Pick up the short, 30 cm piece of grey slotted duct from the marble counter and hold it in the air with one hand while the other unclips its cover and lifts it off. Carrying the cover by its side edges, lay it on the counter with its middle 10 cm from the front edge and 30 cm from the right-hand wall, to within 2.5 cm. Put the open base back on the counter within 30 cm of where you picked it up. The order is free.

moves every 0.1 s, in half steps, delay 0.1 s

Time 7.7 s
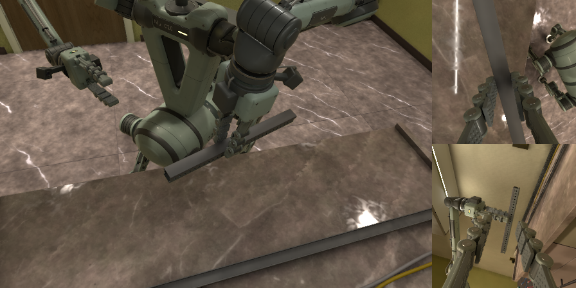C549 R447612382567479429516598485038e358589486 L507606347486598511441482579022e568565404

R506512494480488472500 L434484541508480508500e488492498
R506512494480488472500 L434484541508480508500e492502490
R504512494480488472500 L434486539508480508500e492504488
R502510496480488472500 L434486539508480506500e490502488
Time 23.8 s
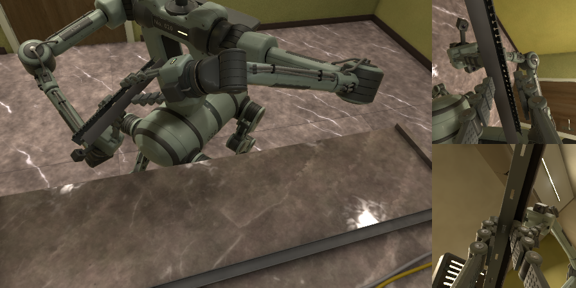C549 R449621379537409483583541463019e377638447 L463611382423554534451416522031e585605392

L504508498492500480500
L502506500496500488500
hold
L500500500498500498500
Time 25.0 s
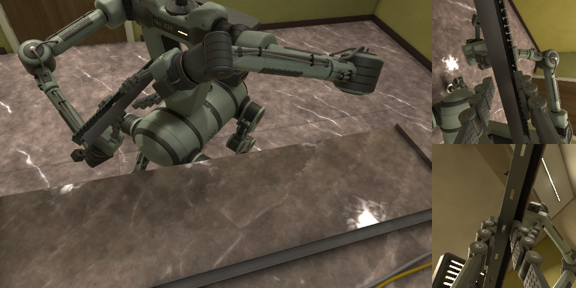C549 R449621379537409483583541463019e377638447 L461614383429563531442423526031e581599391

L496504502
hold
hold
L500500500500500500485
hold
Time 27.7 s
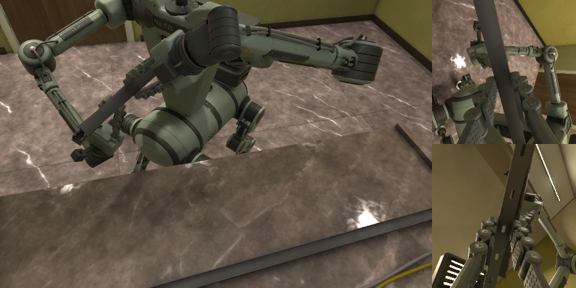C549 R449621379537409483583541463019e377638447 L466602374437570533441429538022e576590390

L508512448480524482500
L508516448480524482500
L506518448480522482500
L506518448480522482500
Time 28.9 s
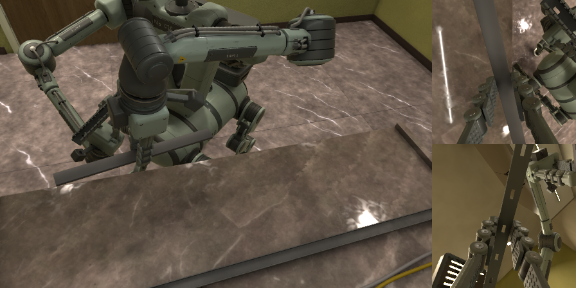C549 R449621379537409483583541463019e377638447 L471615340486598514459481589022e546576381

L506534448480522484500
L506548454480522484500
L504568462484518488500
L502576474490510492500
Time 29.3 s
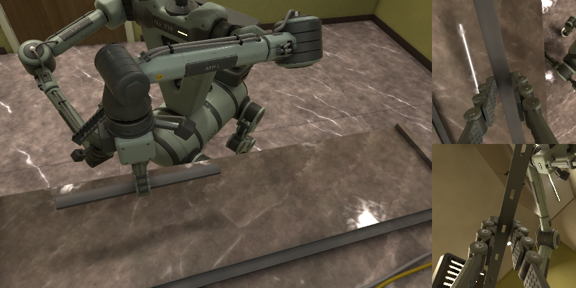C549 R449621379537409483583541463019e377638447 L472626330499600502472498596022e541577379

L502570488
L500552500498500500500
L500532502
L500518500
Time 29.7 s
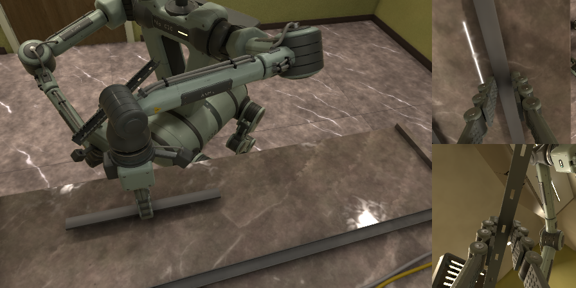C549 R449621379537409483583541463019e377638448 L472638329500600500474500596022e542581377

L500514500
L500510500
hold
hold
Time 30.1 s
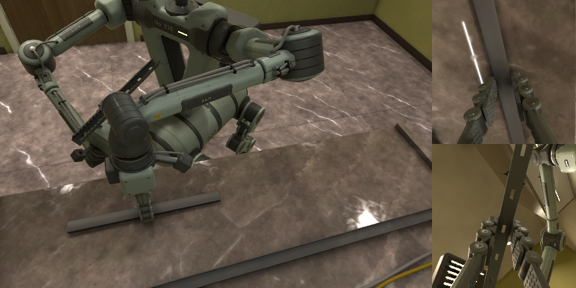C549 R449621379537409483583541463019e377638448 L472640329500600500474500596022e542581377

L500500500500500500517
hold
hold
hold
hold
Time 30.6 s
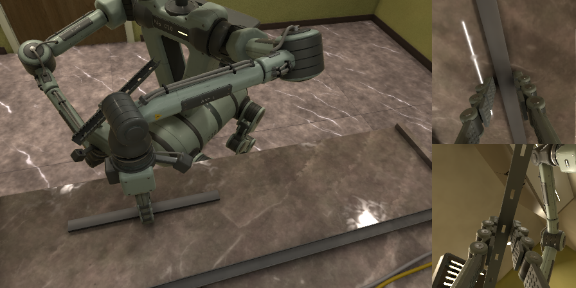C549 R449621379537409483583541463019e377638447 L472640329500600500474500596039e542581377

hold
hold
hold
L500486500
L500470502
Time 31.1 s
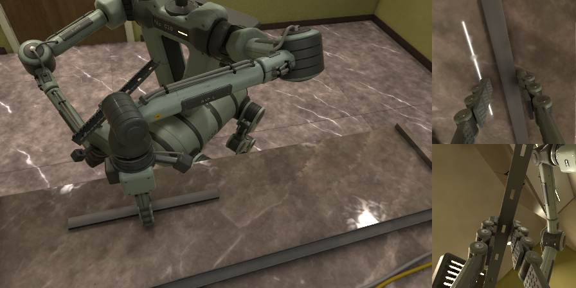C549 R449621379537409483583541463019e377638447 L472639329500600500474500596039e542581377

L498444508500498502500
L496422516502494502500
L492412536506484504500
L490418554510474508500
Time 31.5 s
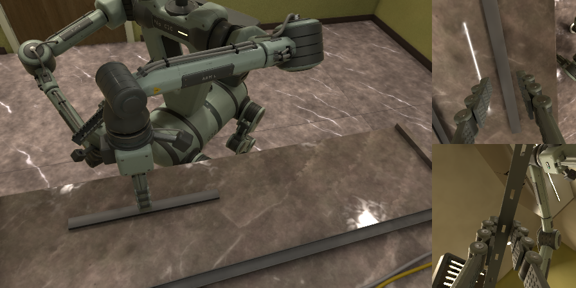C549 R449621379537409483583541463019e377638447 L471623333498600502468497595039e542575380

L489432566512468510500
L487446570514468510500
L487458572514468510500e528492514
L487466570514466512500
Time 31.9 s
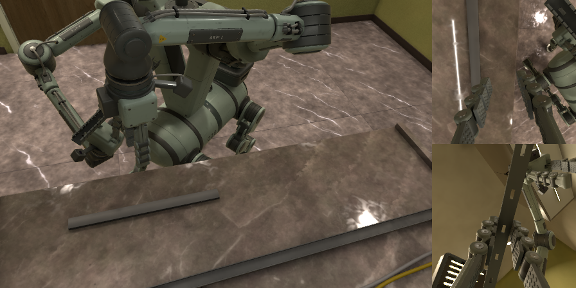C549 R449621379537409483583541463019e377638447 L469610348489599509446486583039e546571384

L487470570514466512500
L487474572514466510500
L485476572514466510500
L485480572514468512500
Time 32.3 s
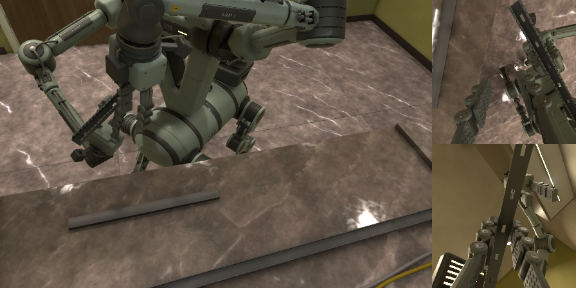C549 R449621379537409483583541463019e377638447 L465604364477596514428474565039e554570389

L483484572514468512500
L481490570514468512500
L477504566512470510500
L475522556510476508500
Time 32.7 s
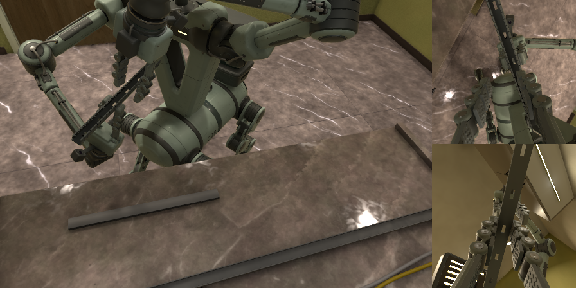C549 R449621379537409483583541463019e377638447 L461603379466593516418462543039e560569393

L474536536506486504500
L478544516504496502500
L482540506
L488530504
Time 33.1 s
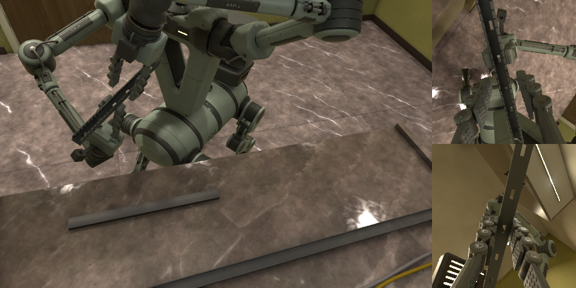C549 R449621379537409483583541463019e377638447 L456611385463591516416459536039e561570393

L494516504
hold
hold
L502500498500500500477
hold
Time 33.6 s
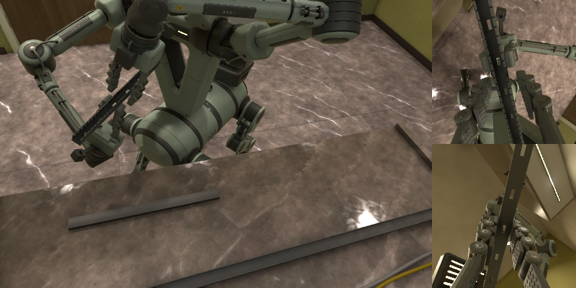C549 R449621379537409483583541463019e377638447 L455613385463591516416459537039e560570392

L500500500
hold
hold
hold
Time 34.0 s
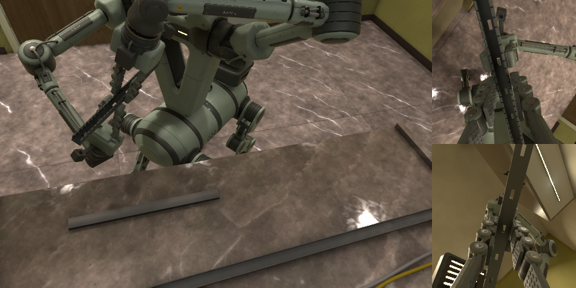C549 R449621379537409483584541463019e377638447 L455613385463591516416459537019e560570392

hold
hold
R502500500500500500521 L500500500500500500496
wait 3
R500500500
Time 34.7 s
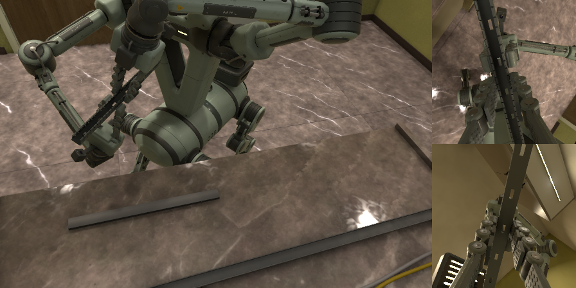C549 R449621379537409483584541463031e377638447 L455613385463591516416459537019e560570392

hold
hold
hold
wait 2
L504488498
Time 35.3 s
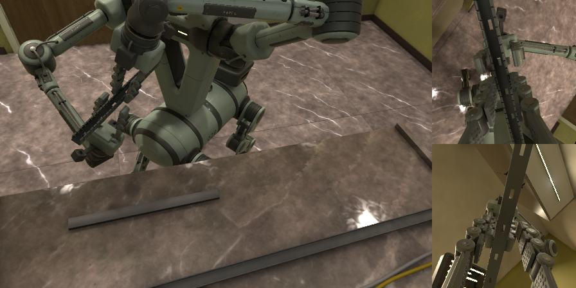C549 R449621379537409483584541463040e377638447 L455613385463591516416459537019e560570392

L514474494
L536464482498506498500
L558464467496512496500
L576478453492518494500
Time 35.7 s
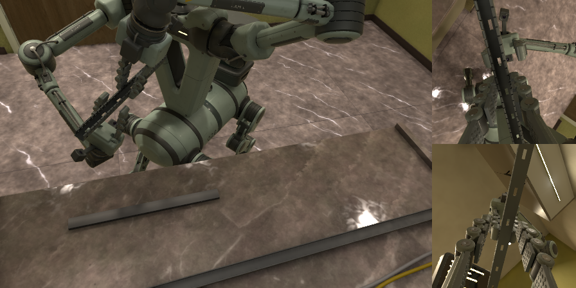C549 R449621379537409483584541463040e377638447 L463606381464592517418461541019e564571393

L587496445490522492500e532538494
L591506443490526490500
R500500500500500500540 L593512441490526490500
R500498500500500500540 L593510441490526490500
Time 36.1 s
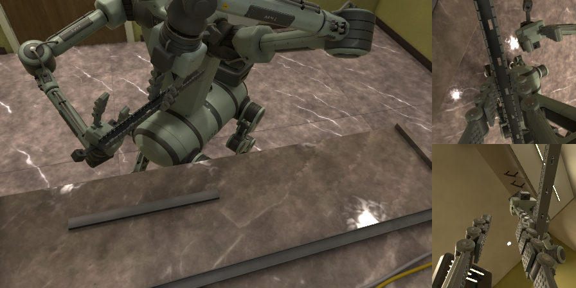C549 R449621379537409483584541463040e377638447 L483606369472595516425468558019e571580393

R500500500500500500540 L593512441490526490500
R500500500500500500540 L591512441490526490500
R500500500500500500540 L593512441488526490500
R500500500500500500540 L593512441488526488500e518514508
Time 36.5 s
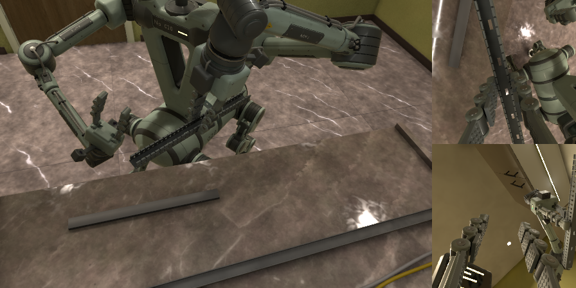C549 R449620379537409483583541463059e377638448 L503609356481597513436477574019e577587393

R500500500500500500540 L593512441490526488500e516498516
R500500500500500500540 L591510441490528490500e514488522
R500500500500500500534 L593510441488528490500e514484524
L593512441488526488500e510482524
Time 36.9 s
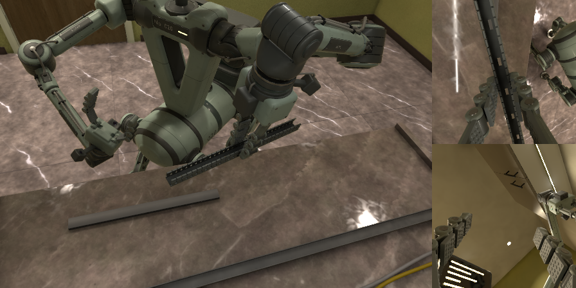C549 R449620379537409483583541463103e377638448 L524611344489599509451487586019e580586397

L591516441488526488500e506478524
L589526441488526490500e506480524
R500500500 L587536445488524490500e508484522
L572558455490518492500e512494518
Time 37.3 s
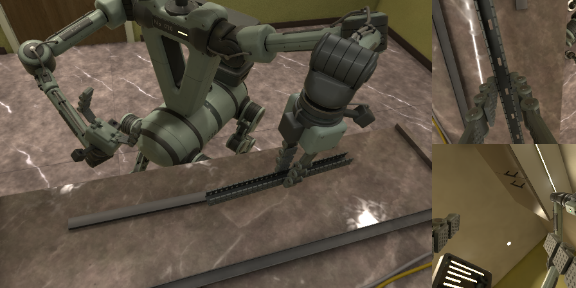C549 R449620379537409483583541463116e377638448 L543617332497600503468496595019e582582402

L550576468494514494500e518516510
L526582484496508496500e522534500
L508574494
L500550498
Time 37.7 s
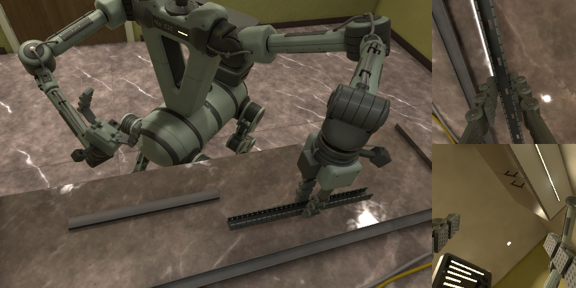C549 R449621379537409483583541463116e377638448 L550634327500600500474500597019e587588403

L500530500
L500518500
L500514500
L500508500
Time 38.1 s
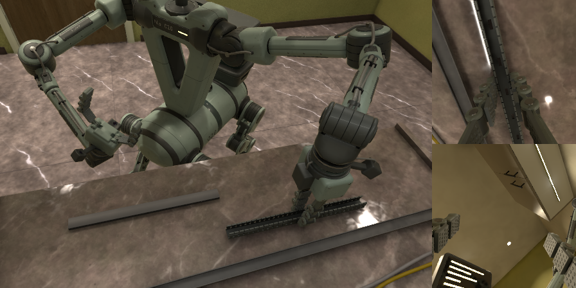C549 R449621379537409483583541463116e377638448 L550639327500600500474500597019e588591402

hold
hold
L500502500500500500520
hold
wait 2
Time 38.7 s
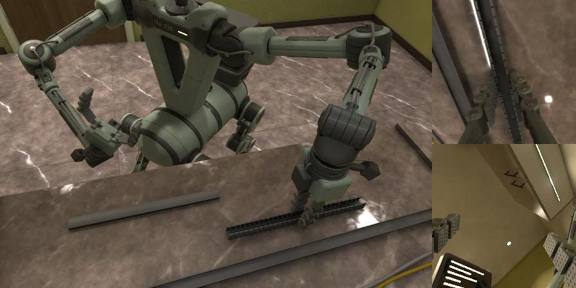C549 R449621379537409483583541463116e377638448 L550639327500600500474500597021e588591402

hold
hold
L500494500
L500486500
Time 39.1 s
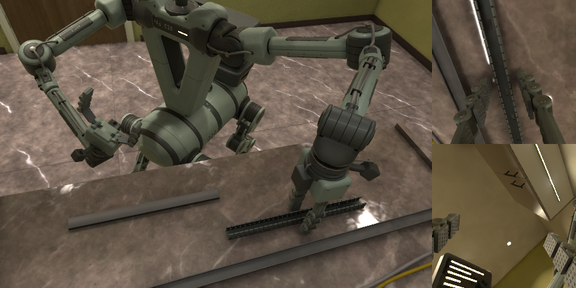C549 R449621379537409483583541463116e377638448 L550639327500600500474500597039e588591402

L500470500
L500454500
L500436500500500500540
L500422500500500500540
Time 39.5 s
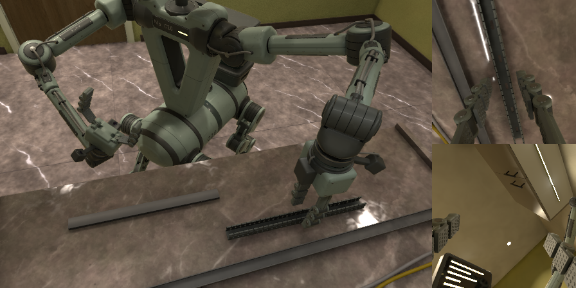C549 R449621379537409483583541463116e377638448 L550631327500600500474500597039e585586403

L500422500500500500540
L500430500500500500540
L500448500500500500540
L500466500500500500540
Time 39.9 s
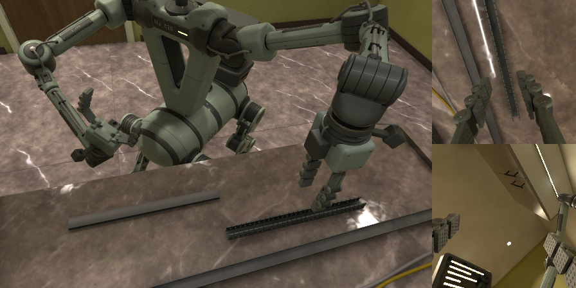C549 R449621379537409483583541463116e377638447 L550615327500600500474500597048e580578403

L500482500500500500540
L500494500500500500540
L500500500500500500536
hold
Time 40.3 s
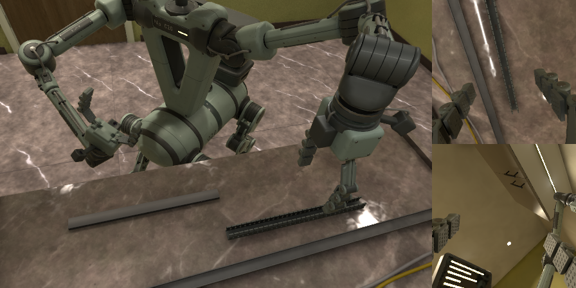C549 R449621379537409483583541463116e377638448 L550611327500600500474500597101e579577403

hold
hold
hold
hold
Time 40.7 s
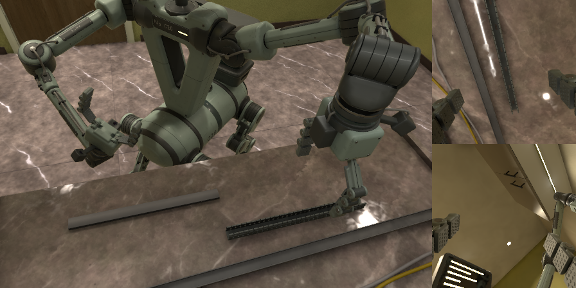C549 R449621379537409483583541463116e377638448 L550612327500600500474500597116e579577403

hold
hold
hold
hold
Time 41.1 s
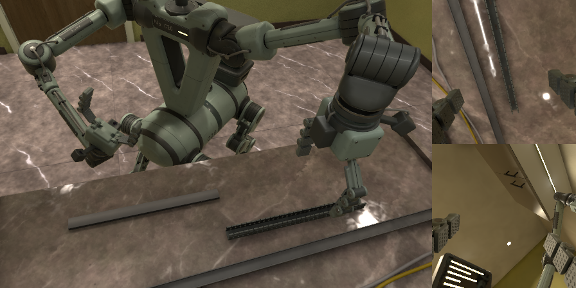C549 R449621379537409483583541463116e377638448 L550612327500600500474500597116e579577403

hold
hold
hold
hold
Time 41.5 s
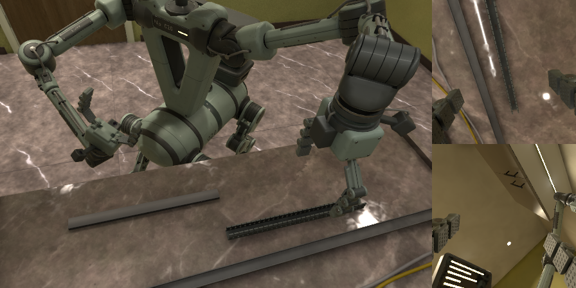C549 R449621379537409483583541463116e377638448 L550612327500600500474500597116e579577403

done
